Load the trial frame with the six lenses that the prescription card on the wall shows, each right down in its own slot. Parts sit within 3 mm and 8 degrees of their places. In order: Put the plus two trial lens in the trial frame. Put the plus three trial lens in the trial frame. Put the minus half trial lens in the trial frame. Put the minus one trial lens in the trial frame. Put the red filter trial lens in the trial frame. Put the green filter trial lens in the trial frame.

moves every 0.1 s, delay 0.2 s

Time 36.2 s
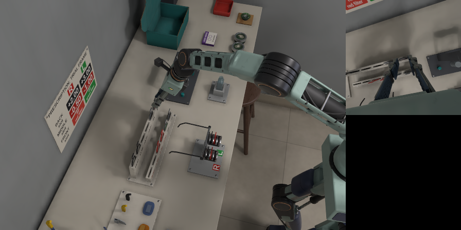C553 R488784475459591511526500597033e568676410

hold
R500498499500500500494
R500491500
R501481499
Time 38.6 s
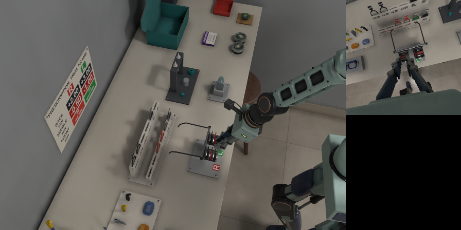C553 R543771418459591511526500597017e617635390

R501512499499500499500e489504507
R501511500e487504496
R499507500500499500500e490504492
R499501500501500501500e497501495
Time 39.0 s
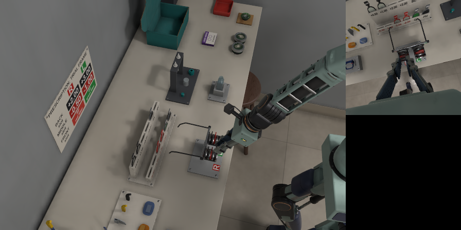C553 R544777417460591510526500597017e612637393

hold
hold
hold
R500502501
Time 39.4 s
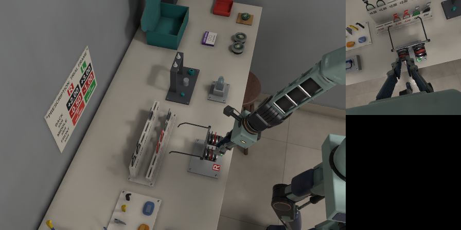C553 R544778418459591511526500597017e611637391

R501504501
R501505501
R500506500
R500506500
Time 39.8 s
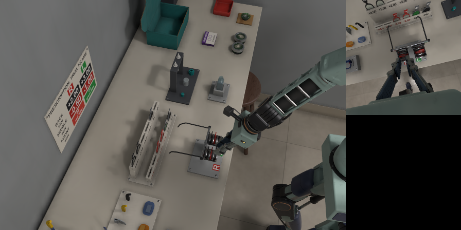C553 R544779418459591511526500597017e609638390

R499505500
R500505500
R500506501
R500506500
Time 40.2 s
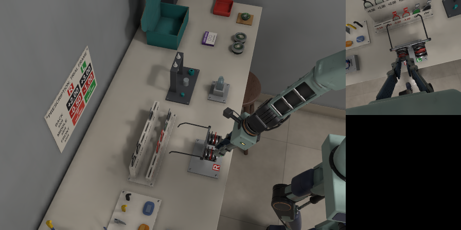C553 R544781418459591511526500597017e606640387

R500505500
R500504500
hold
hold
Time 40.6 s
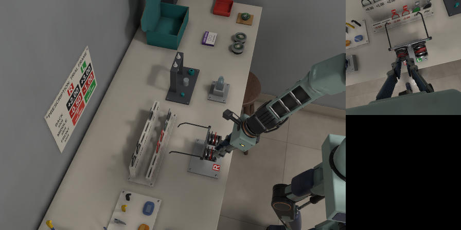C553 R544783418459590511526500597017e603641385

R500500500500500500500
hold
hold
hold
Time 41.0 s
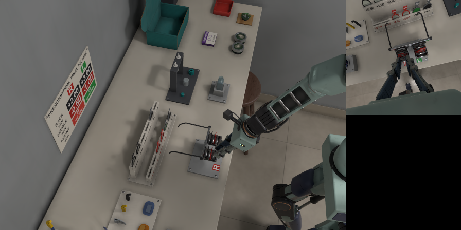C553 R544783418459590511526500597017e603641385

R500500500500500500516
hold
hold
hold
hold
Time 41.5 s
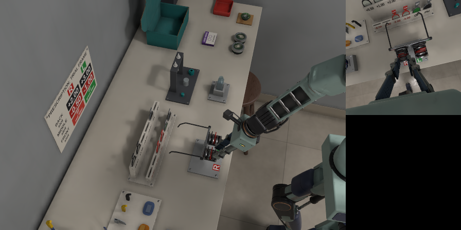C553 R544783418459590511526500597033e603641385

R500495500
R500488500
R499486502499500499500
R496488504
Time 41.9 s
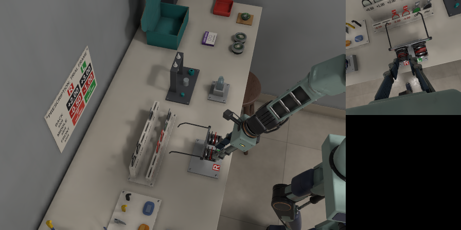C553 R544782418459590511526500597033e606639387

R494489506500500500500
R492487506e510496507
R492487507e504498494
R482490517e490504488
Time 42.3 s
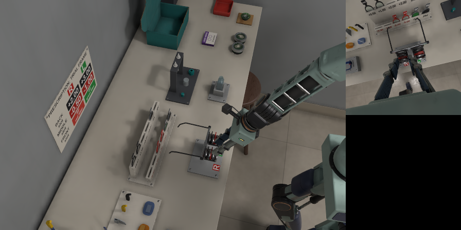C553 R542776420459591511526500597033e612637395

R470494528
R464498535500500499500
R462499536
R461499536
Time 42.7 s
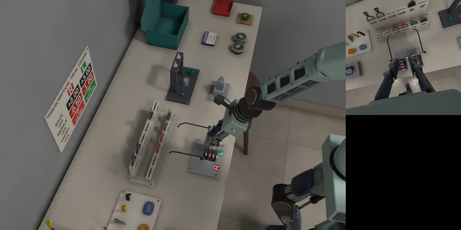C553 R534773427459591511526500597033e608639391

R461499536500500500500
R461500536500500499500
R462503535
R465512531
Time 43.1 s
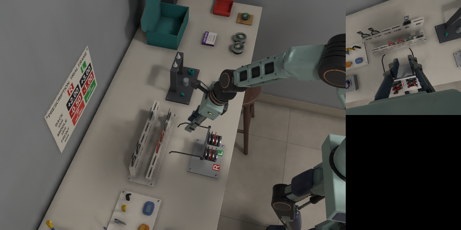C553 R515773444461592510525501597033e588650393

R470522528
R479534519
R487541511
R494537505
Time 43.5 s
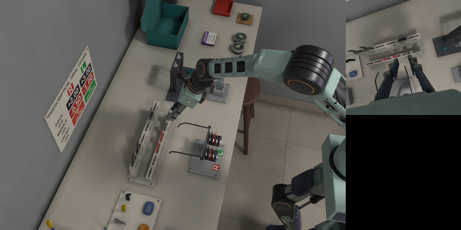C553 R501780457462592510526500597033e575663400

R498528501
R500519499
R501512499501500500500
R501506500
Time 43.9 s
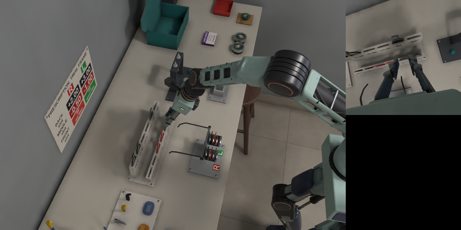C553 R499795459461592510526500597033e570670405

hold
R500500500
hold
R500500500500500500481
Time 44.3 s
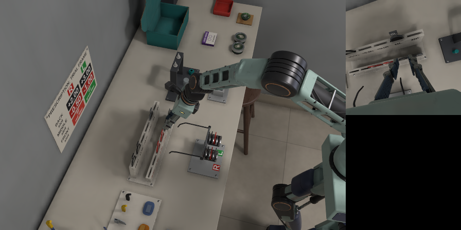C553 R499797459461592511526500597033e570671405

R500500500
hold
hold
R500499500500500500494
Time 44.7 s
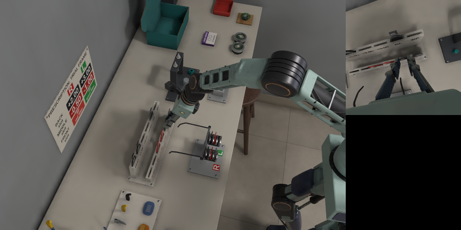C553 R499797459461592511526500597019e570671405

R500493500
R500485500
R502470499
R504458498
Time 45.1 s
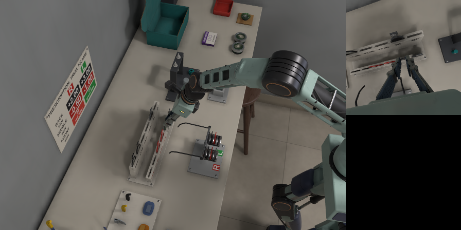C553 R499794459461592511526500597017e571669404

R510451495
R515453492
R524461488
R531470484499500499500
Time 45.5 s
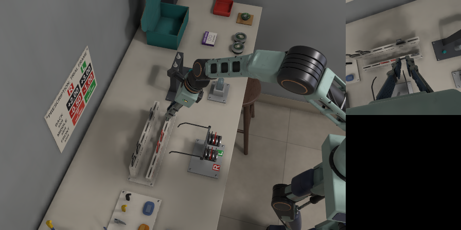C553 R503774457461591511526499597017e579658398

R538481480
R545490477
R548497475
R549500474
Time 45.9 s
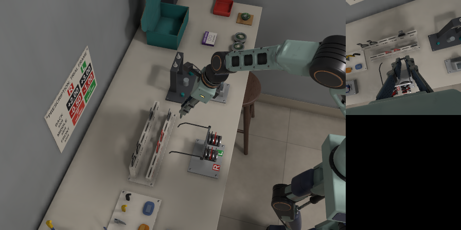C553 R519764449461592510526500597017e595645393

R549502475
R548503475
R539510480
R528520486
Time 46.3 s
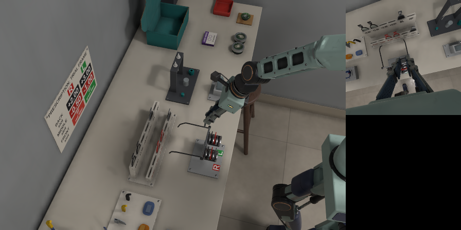C553 R540764438461591511526500597017e614636392

R514526493
R506527497500500500500
R502521500
R502514500
